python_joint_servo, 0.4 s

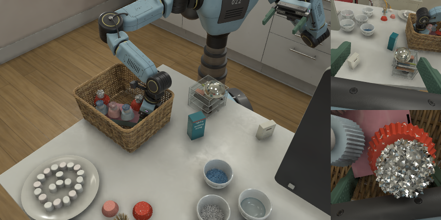R joints 72 80 -91 103 -109 90 152, 330 -520 31, -20 -30 -93, -82 57 -1, 92. L joints 47 26 -23 139 -113 80 10, 365 28 347, 41 -85 -34, -91 -41 -8, 110. Torso joints 192. Camera 1140 -743 913, -65 26 -71, 37 93 0
right.servo_j([1.248, 1.389, -1.591, 1.801, -1.896, 1.571, 2.650])
right.gripper.move(0.092)
left.servo_j([0.823, 0.450, -0.394, 2.435, -1.969, 1.390, 0.178])
left.gripper.move(0.110)
torso.move(0.192)

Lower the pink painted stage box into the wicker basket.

right.servo_j([1.233, 1.380, -1.598, 1.790, -1.906, 1.553, 2.655])
right.gripper.move(0.088)
